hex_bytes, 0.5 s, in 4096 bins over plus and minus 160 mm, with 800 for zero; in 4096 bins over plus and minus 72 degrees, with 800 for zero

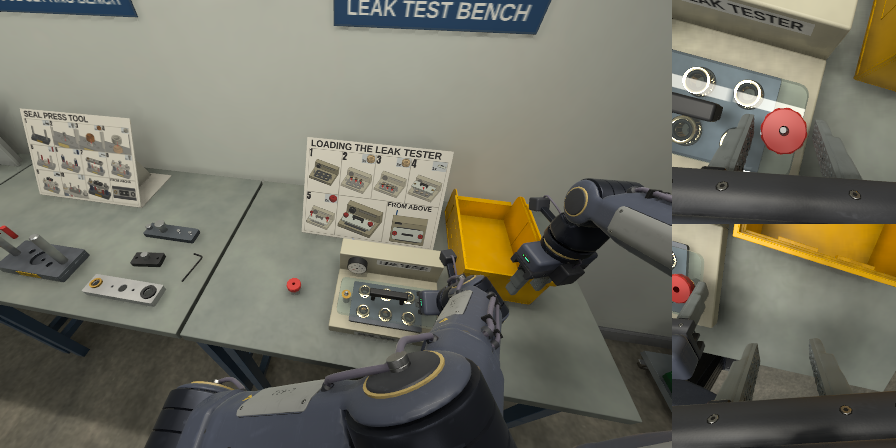R 376 495 290, 0 100 0, 99 0 17, 44. L 226 614 314, 0 89 45, 100 0 0, 53. Base. Camera 702, 0 73 68, 100 0 0

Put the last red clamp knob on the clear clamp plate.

80080080080080080098891272F65C8047E07D2871800800800
